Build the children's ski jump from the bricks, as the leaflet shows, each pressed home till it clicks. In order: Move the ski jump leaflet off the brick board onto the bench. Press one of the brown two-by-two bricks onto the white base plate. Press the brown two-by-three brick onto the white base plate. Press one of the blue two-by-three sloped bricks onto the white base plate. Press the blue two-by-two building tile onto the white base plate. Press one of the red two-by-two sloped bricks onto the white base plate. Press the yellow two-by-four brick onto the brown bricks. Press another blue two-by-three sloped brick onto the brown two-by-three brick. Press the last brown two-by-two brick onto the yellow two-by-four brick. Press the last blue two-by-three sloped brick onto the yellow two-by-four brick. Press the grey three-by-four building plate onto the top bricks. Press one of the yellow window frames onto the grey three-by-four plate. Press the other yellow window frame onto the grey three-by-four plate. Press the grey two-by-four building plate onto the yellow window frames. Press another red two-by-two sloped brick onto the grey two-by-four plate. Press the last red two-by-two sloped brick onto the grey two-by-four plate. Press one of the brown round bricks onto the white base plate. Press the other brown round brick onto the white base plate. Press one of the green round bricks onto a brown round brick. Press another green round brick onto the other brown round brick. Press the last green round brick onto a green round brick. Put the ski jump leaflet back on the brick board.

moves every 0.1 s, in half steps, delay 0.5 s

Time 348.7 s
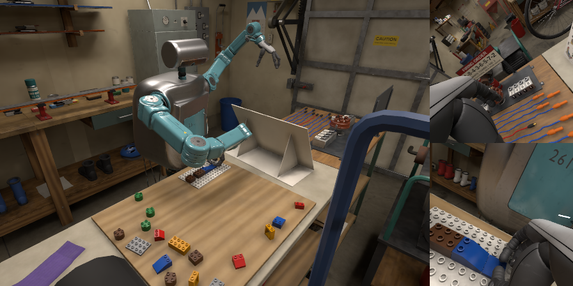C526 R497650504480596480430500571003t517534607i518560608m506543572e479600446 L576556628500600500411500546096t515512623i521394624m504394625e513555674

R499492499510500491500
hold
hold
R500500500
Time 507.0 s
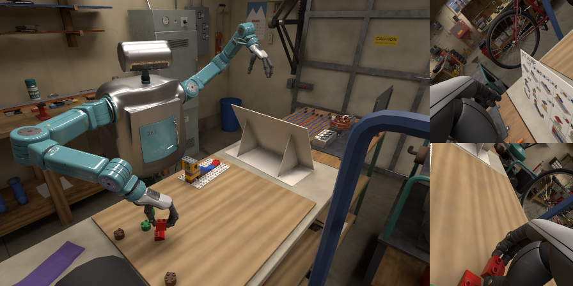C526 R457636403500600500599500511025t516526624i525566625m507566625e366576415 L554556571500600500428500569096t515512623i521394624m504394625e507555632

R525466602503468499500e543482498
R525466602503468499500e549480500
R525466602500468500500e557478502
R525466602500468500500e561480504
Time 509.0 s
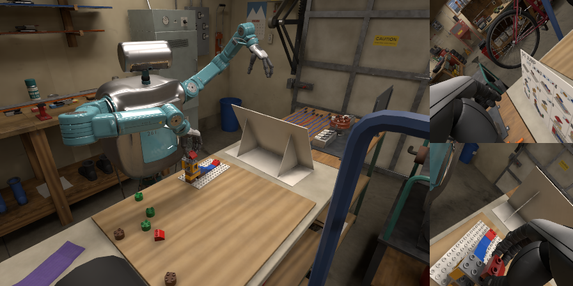C526 R475617475500600500563500578025t516526624i525566625m507566625e401565418 L554556571500600500428500569096t515512623i521394624m504394625e507555632

R503510499
R502508501
R497504501
R494502499
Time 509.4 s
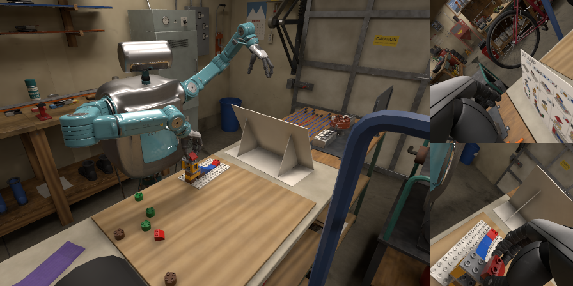C526 R475620474499600501562500578025t516526624i525566625m507566625e401567417 L554556571500600500428500569096t515512623i521394624m504394625e507555632

R494502499i496481493m499484494
R497502501
R501502503
R505502503
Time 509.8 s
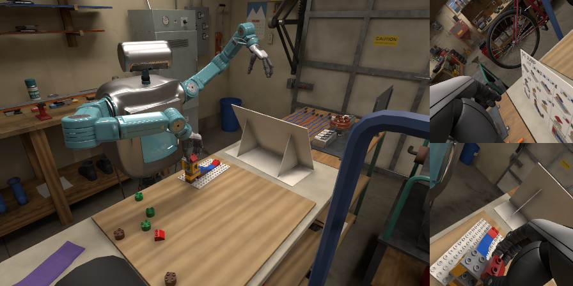C526 R475621474499600501562500578025t516526624i525566625m507566625e402568417 L554556571500600500428500569096t515512623i521394624m504394625e507555632

R503502499
R502502497
R499506497
R501510498
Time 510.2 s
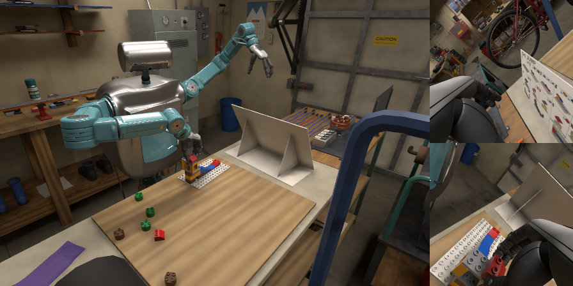C526 R475621474499600501562500578025t516526624i522566625m507566625e401568417 L554556571500600500428500569096t515512623i521394624m504394625e507555632

R500514500
R500516500
Rt503535485i499481493
hold
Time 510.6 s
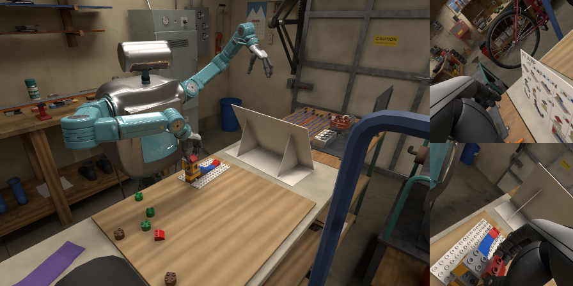C526 R475621474499600501562500578025t516526624i522566625m507566625e401568417 L554556571500600500428500569096t515512623i521394624m504394625e507555632

hold
R498506499t501519494i499490497m500492497
R498500499t500501500i499500500m500500501
Rt500499500i499501500m500501500
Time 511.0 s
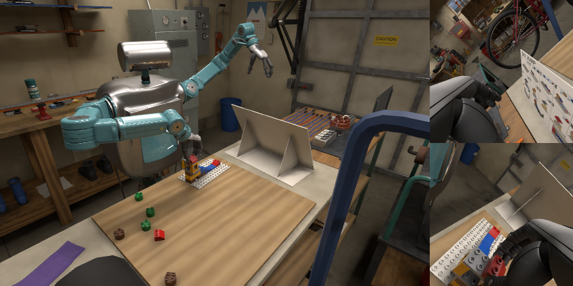C526 R475622474499600501562500578025t516526624i524566625m507566625e401568417 L554556571500600500428500569096t515512623i521394624m504394625e507555632

Rt500499500i499501500m500501500
Rt500499500i500502500m500502499
Rt500498500i500502500m500502500
Rt500494500i500507500m500506500
Rt500496500
Ri501503500m500503500
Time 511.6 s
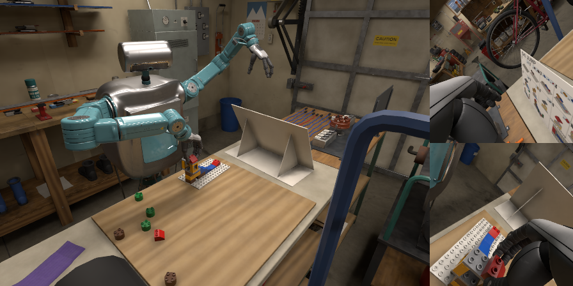C526 R475622474499600501562500578030t516523624i523568625m507568626e401568417 L554556571500600500428500569096t515512623i521394624m504394625e507555632

R501494498t500498500i501502500m500503500
R500472496500504500500
R498454487500510500500e483468501
R495460474500522500500
R493478461500532500500
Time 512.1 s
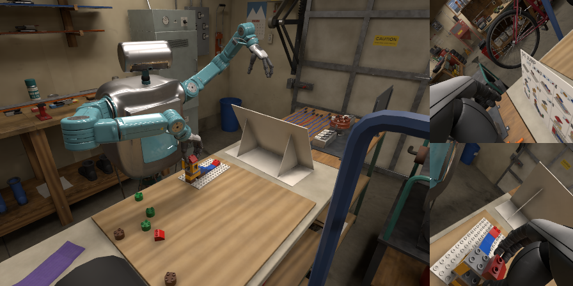C526 R475622474499600501562500578040t516519624i523575625m507574625e401568417 L554556571500600500428500569096t515512623i521394624m504394625e507555632

R493494454500538500500
R493502454500538500500
R493506454500538500500
R491508453500538500500
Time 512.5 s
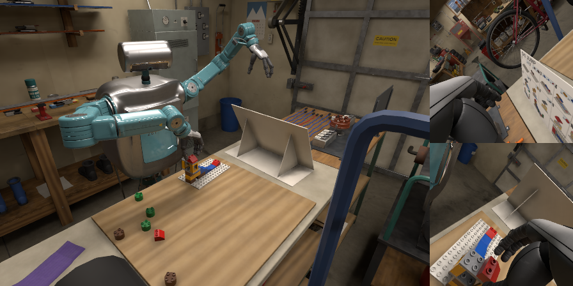C526 R475615471499600501568500573043t515518624i524576625m507576625e398564417 L554556571500600500428500569096t515512623i521394624m504394625e507555633

R490510452500538500500
R489508453500538500500e465492500
R487508452500540500500e468492502
R487506452498540499500e468492502
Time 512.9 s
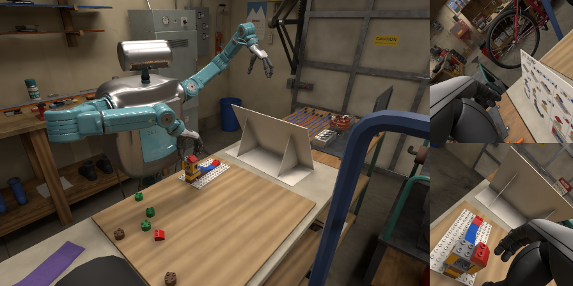C526 R473615463499600501584500554043t515518624i524576625m507576625e389562416 L554556571500600500428500569096t515512623i521394624m504394625e507555633

R485504451497538501500
R485502451499538502500
R484502450500538500500
R484502450500538500500
